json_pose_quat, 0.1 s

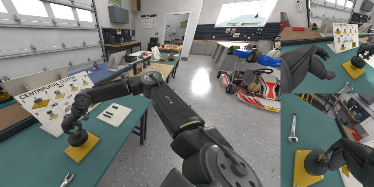R 549 -5 126, 0 0 -100, 32 95 0, 13, tips 13 21 104, 13 57 105, 5 37 63, -9 34 55, -18 33 50. L 432 231 202, 19 -72 -67, -97 -26 0, 46, tips 13 -10 105, 20 -68 105, 5 -69 106, -8 -33 55, -18 -33 50. Base. Camera 120 -58 540, 63 -56 -54, -66 -75 0
{"right": {"position": [0.549, -0.005, 0.126], "rotation": [0.000, 0.163, 0.987, 0.002], "gripper": 0.013, "thumb": [0.013, 0.021, 0.104], "index": [0.013, 0.057, 0.105], "middle": [0.005, 0.037, 0.063], "ring": [-0.009, 0.034, 0.055], "little": [-0.018, 0.033, 0.050]}, "left": {"position": [0.432, 0.231, 0.202], "rotation": [0.248, 0.725, -0.556, 0.322], "gripper": 0.046, "thumb": [0.013, -0.010, 0.105], "index": [0.020, -0.068, 0.105], "middle": [0.005, -0.069, 0.106], "ring": [-0.008, -0.033, 0.055], "little": [-0.018, -0.033, 0.050]}, "base": [0.000, 0.000, 0.000]}

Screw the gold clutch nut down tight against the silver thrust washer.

{"right": {"gripper": 0.008, "thumb": [0.013, 0.025, 0.104], "index": [0.013, 0.053, 0.105], "middle": [0.005, 0.036, 0.063]}, "left": {"thumb": [0.012, -0.010, 0.105], "index": [0.020, -0.069, 0.105], "little": [-0.017, -0.032, 0.050]}}
